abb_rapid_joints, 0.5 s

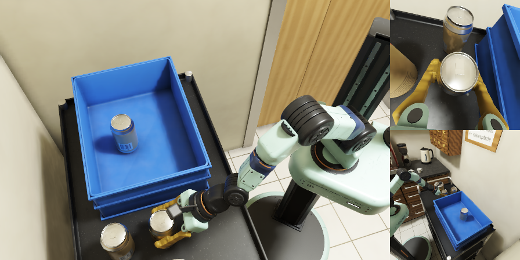R joints 34 41 107 -137 21 -28, 411 -299 932, 46 -60 -65, -79 -61 0, 63. Torso joints 729. Camera 624 -89 1754, -50 -27 -82, -47 88 -1
MoveAbsJ [33.6,41.0,107.1,-137.1,21.0,-28.3], vmax, fine, tool0;
g_MoveTo 63.1;
Set_torso [728.7];

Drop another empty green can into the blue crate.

MoveAbsJ [33.9,35.8,107.2,-126.6,17.4,-39.7], vmax, fine, tool0;
g_MoveTo 58.2;
